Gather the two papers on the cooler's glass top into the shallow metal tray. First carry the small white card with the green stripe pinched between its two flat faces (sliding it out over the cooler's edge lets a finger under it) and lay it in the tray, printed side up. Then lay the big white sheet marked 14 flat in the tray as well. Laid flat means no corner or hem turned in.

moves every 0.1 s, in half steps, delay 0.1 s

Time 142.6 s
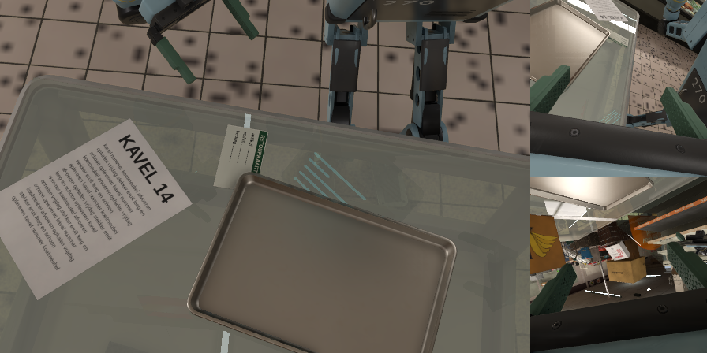C563 R491708401560544433576497566110e449753470 L612714367409538518510478597110e701733410

hold
R501498494502500506500
R505494485503498512500
R511490472505496523500
R515486460507492533500
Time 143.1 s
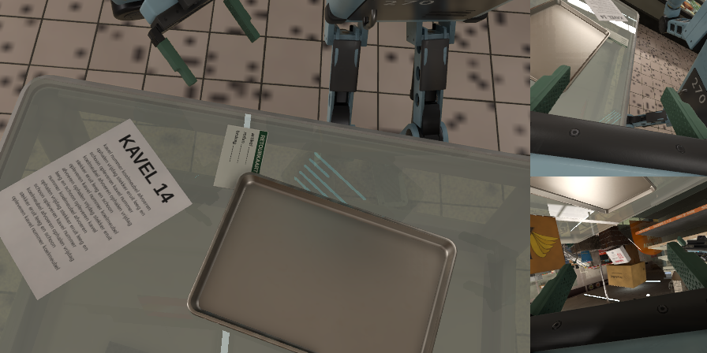C563 R492707398557549434575501566110e447750469 L612714367409538518510478597110e701733410

R520486447509488540500
R528490437509482544500
R537498429508474542500
R544510424508466538500
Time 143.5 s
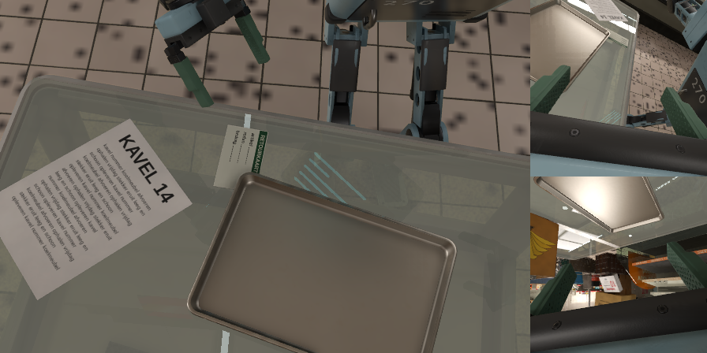C563 R497705386546569444563518575110e440724463 L612714367409538518510478597110e701733410

R549526424502460529500
R554542428497454518500
R551558439489450509500
R546568454483450504500
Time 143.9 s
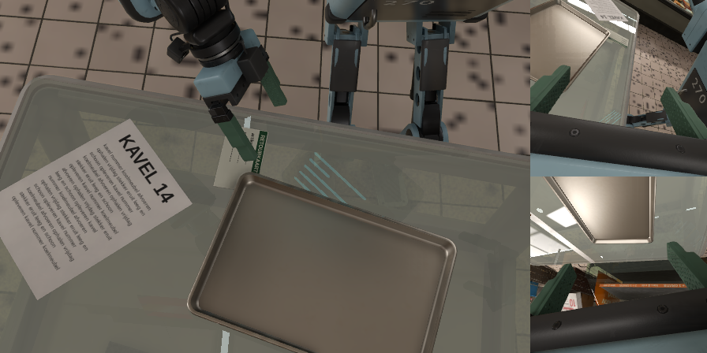C563 R508711370546579460531527591110e442696454 L612714367409538518510478597110e701733410

R537576469477452498500
R530580483472454497500
R517584501467458500500
R504584517463460502500
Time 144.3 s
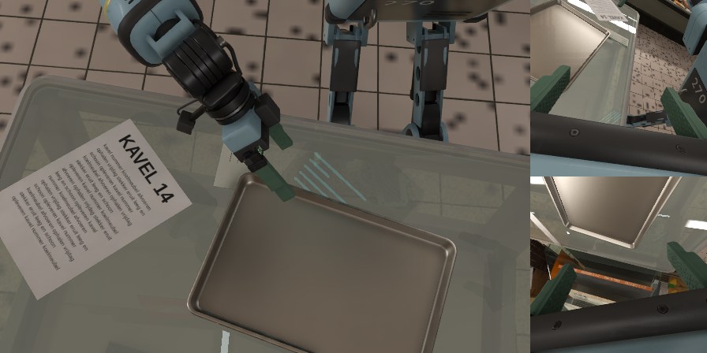C563 R516729364559573466498544590110e443696448 L612714367409538518510478597110e701733410

R489582531460464509500
R476578541459470514500
R467570552461476520500
R458560557465482527500e501602587
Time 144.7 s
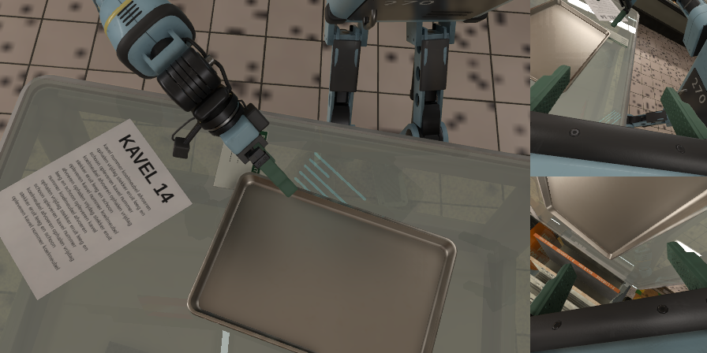C563 R512746371562568461472566570110e440712457 L612714367409538518510478597110e701733410

R456546554471488528500e511582583
R461532546478492526500e515564571
R473520532486494519500
R484512520491496513500
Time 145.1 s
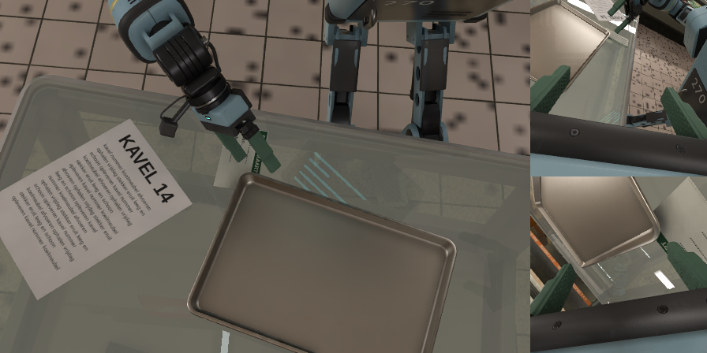C563 R504755383553570452453571552110e441732476 L612714367409538518510478597110e701733410

R490508511
hold
hold
hold
R502502499
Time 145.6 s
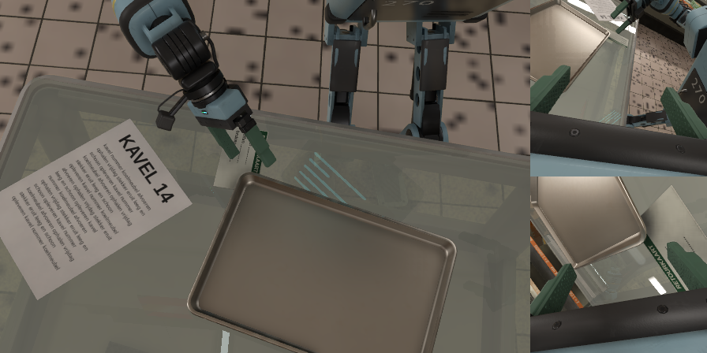C563 R502757384551571450450571550110e443736480 L612714367409538518510478597110e701733410

R502506499
R501510497
R501512497
R502512499
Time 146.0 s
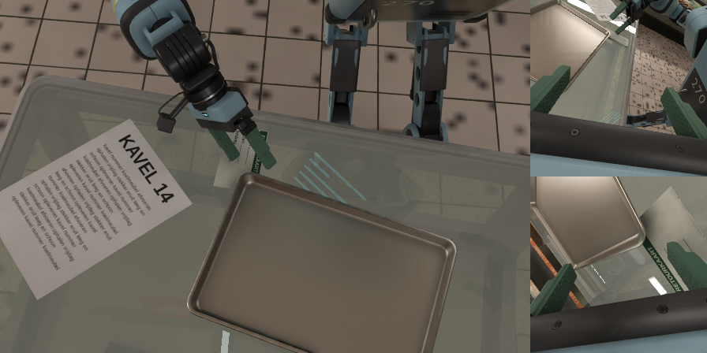C563 R502758384551571450450571550110e443736480 L612714367409538518510478597110e701733410

R502510499
R500510500
R500512500
R500512500
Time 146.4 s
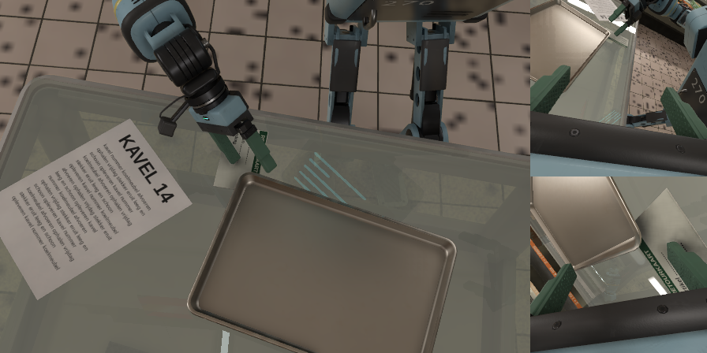C563 R502761384551571451450571550110e443736480 L612714367409538518510478597110e701733410

R500500500
hold
hold
hold
hold
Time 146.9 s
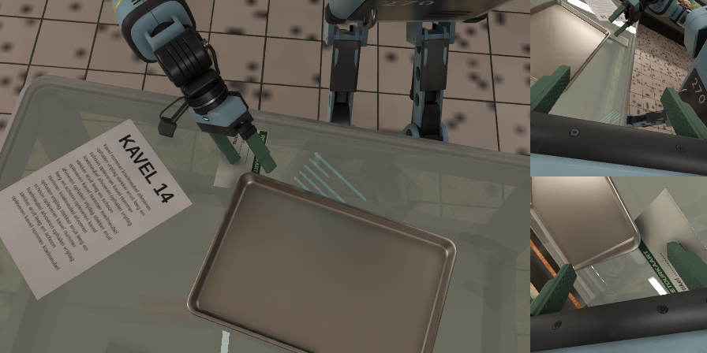C563 R502761384550571451450571550110e443736480 L612714367409538518510478597110e701733410

hold
R500502500
R500504500
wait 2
R497504502
R492504510500496500500
R481504522500492500500
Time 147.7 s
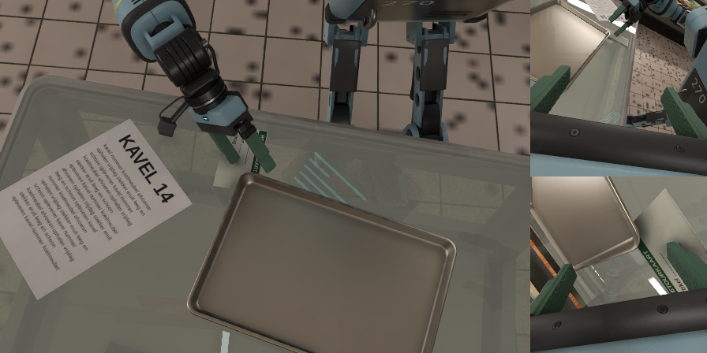C563 R502761384551571451449571549109e443736480 L612714367409538518510478597110e701733410

R470506535500488500500
R463506545500484500500
R457506551500482500500
R455506552500482500500
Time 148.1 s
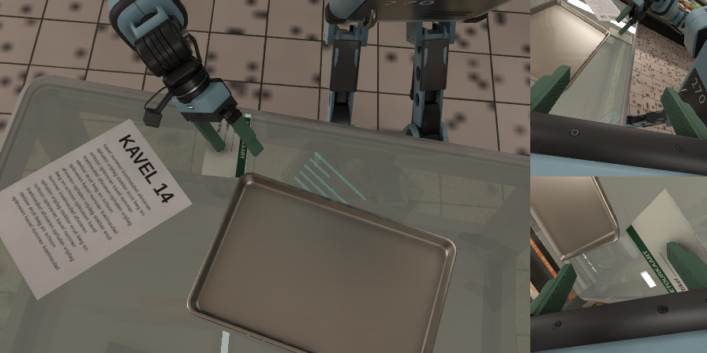C563 R495761392555571455445571544109e446742488 L612714367409538518510478597110e701733410

R455506552502482499500
R455506552502482499500
R455506552500482500500
R459506550500482500500
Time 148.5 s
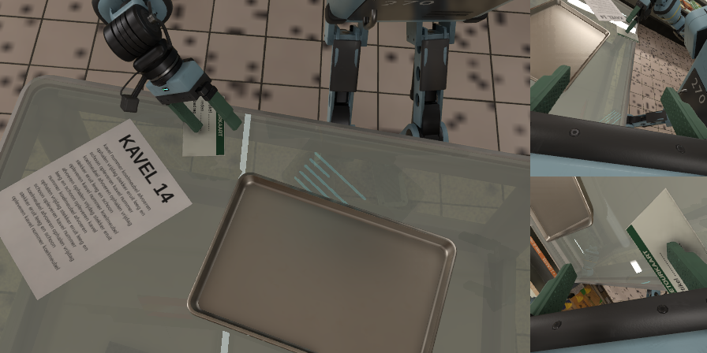C563 R486761404560571463439571536109e451747496 L612714367409538518510478597110e701733410

R463506545502484499500
R472504534502488499500
R482504521500492500500
R490506511
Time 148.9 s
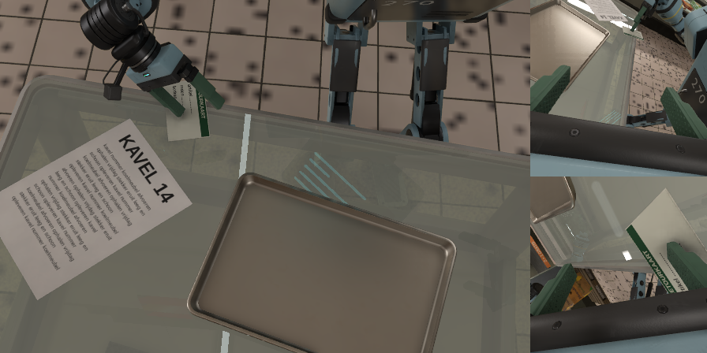C563 R479761412564571469436571530109e454749501 L612714367409538518510478597110e701733410

hold
hold
hold
R498486504501504497500
R495472508501510494500
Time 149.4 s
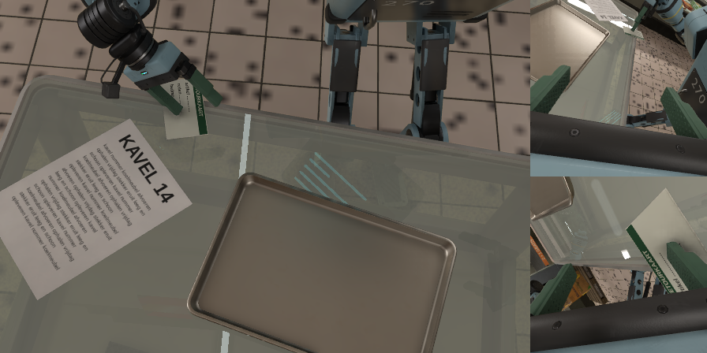C563 R478761413564570470436571529109e455749501 L612714367409538518510478597110e701733410

R490468521495522489500
R482474538490532485500
R474482552486538483500
R470490557484542482500
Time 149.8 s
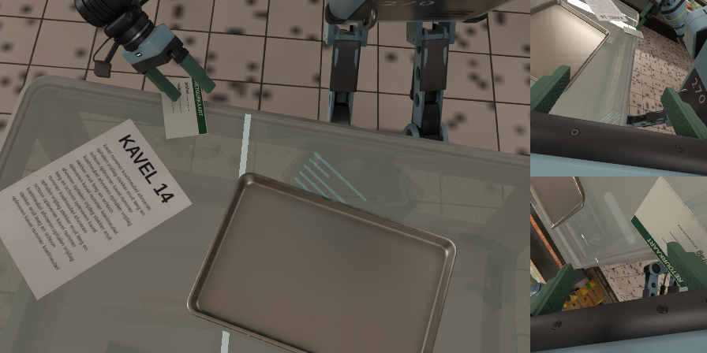C563 R476755418563564457446576536110e461753508 L612714367409538518510478597110e701733410

R470494557481544481500e601540569
R470496557481542481500e603538557
R471512552481540481500
R474532538479538482500
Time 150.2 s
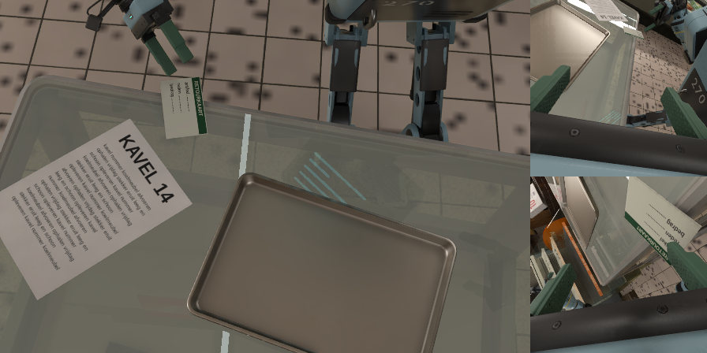C563 R469753431553548430470587538110e482763522 L612714367409538518510478597110e701733410

R485550514476532485500
R496556490478524488500
R506538472486514493500
R512514464
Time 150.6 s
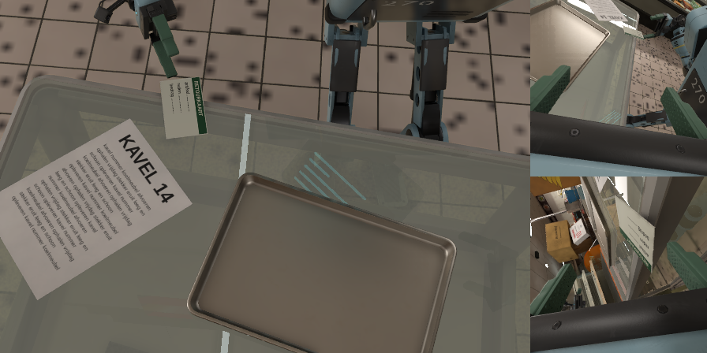C563 R466763435538529412489596527110e505775522 L612713367409538518510478597110e701733410

R512502471
R507500481500500500500
hold
hold
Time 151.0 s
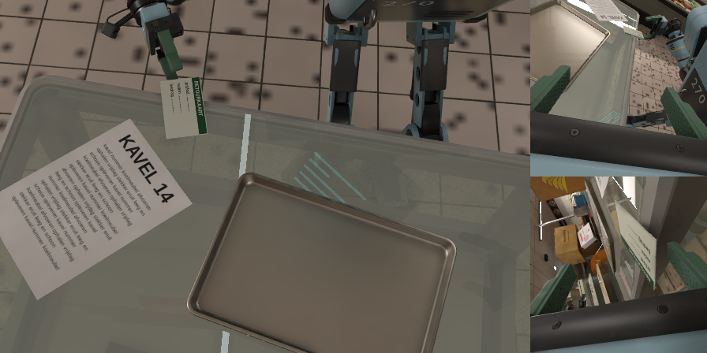C563 R468765429537526411491596525110e507778519 L612713367409538518510478597110e701733410

R500500500
hold
R502500499500500500460
R500500500500500500460
R500500500500500500460
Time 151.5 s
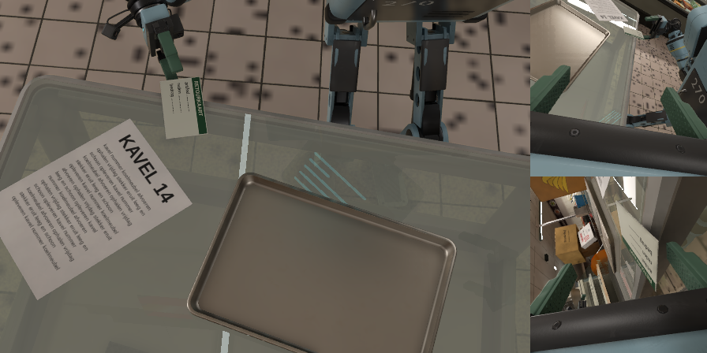C563 R468765428537526411491596525101e506778519 L612714367409538518510478597110e701733410

R500500500500500500460
R500500500500500500460
R500500500500500500460
R500500500500500500460
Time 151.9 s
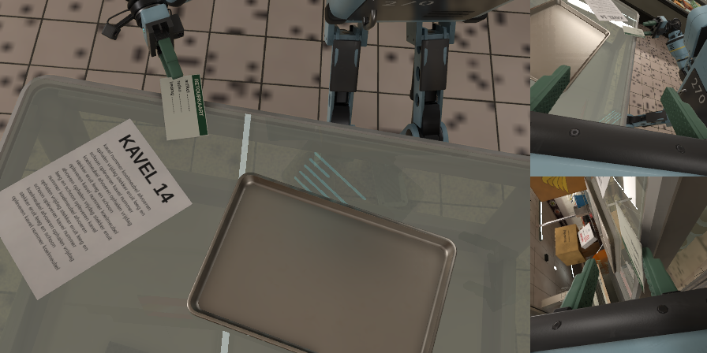C563 R468765428537526411491596525044e506778519 L612714367409538518510478597110e701733410

R500500500500500500470
hold
hold
hold
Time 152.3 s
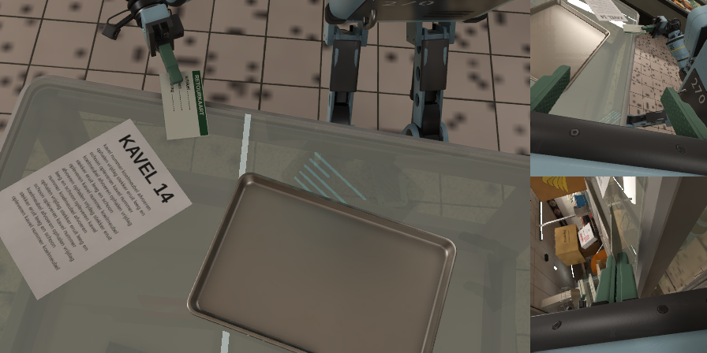C563 R468765428537526411491596525000e506778519 L612714367409538518510478597110e701733410

hold
R505486492501498502500
R509470480504498502500
R513452465509496504500
R520438454512494507500
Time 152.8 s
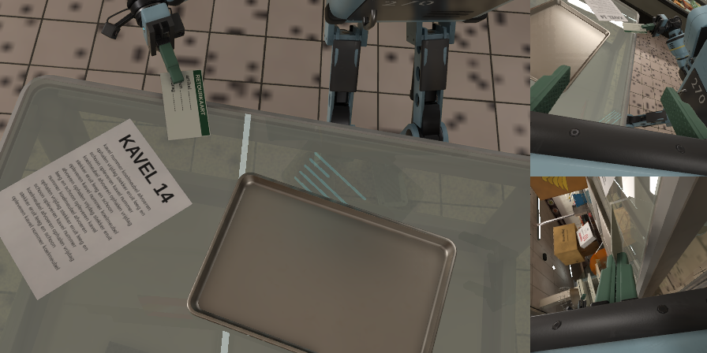C563 R469760425537529412489596527000e500776519 L612714367409538518510478597110e701733410

R533442441512492507500
R545454429510490505500
R555472422509488506500
R558486420509488506500
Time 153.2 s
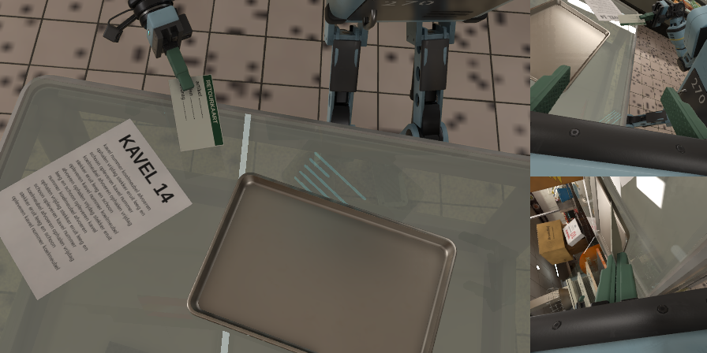C563 R476750413541537417484593534000e485772515 L612714367409538518510478597110e701733410

R561490421508488505500
R563492420506488506500
R563492420506488506500
R561492421508488505500
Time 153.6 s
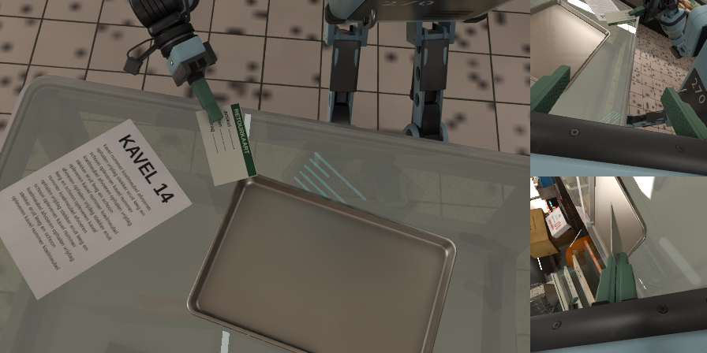C563 R489747395546544423476590537000e466766501 L612714367409538518510478597110e701733410

R558492420508488505500
R560492419508488505500
R560492419506488506500
R558492423506488506500
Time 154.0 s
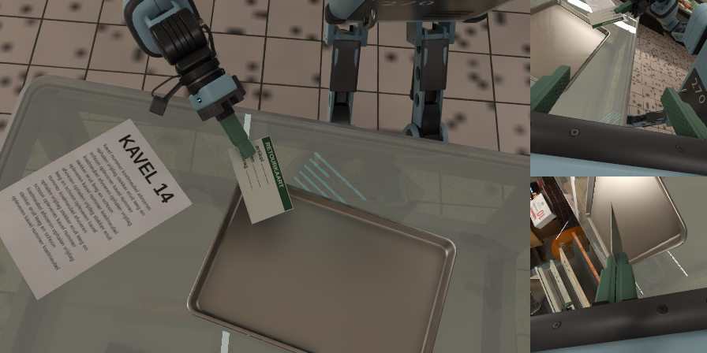C563 R502745378552551431469586540000e449752480 L612714367409538518510478597110e701733410

R546494438506492506500
R534494452505494504500e475368438
R526496459504494502500
R524496459504494502500e503346446
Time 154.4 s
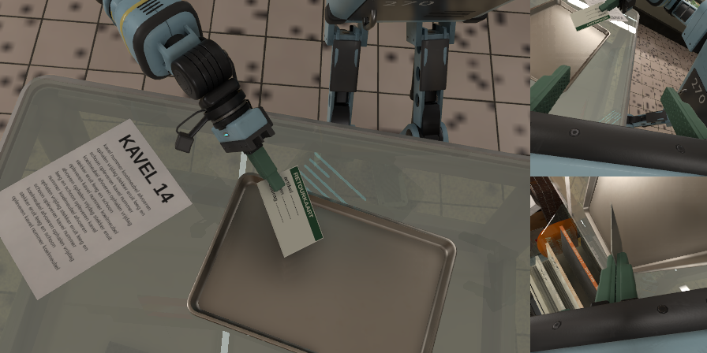C563 R513743364554556437463583541000e440725461 L612714367409538518510478597110e701733410

R531500449504494502500e525358427
R542508440504494502500
R541518441501494502500
R535532451500496500500
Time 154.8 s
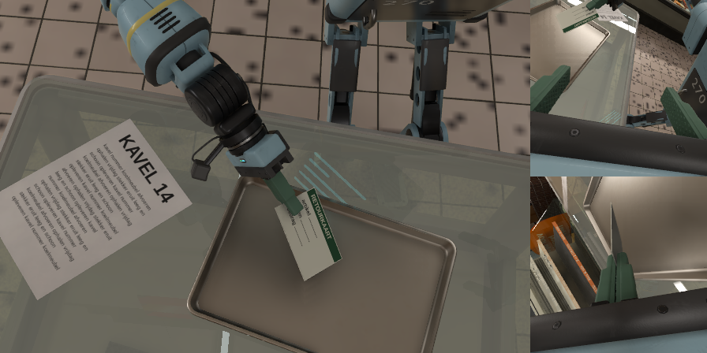C563 R521744353556559442459581542000e445694445 L612713367409538518510478597110e701733410

R524540463499498498500
R514540474496500498500
R508532483496500498500
R504520491
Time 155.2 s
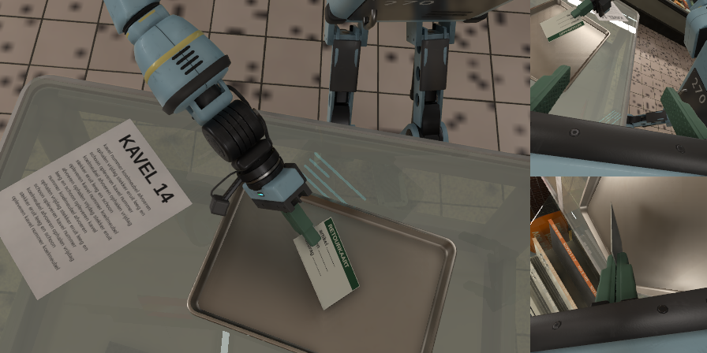C563 R527752345558558443458581541000e452689432 L612714367409538518510478597110e701733410

R500510496
R499502498
hold
hold
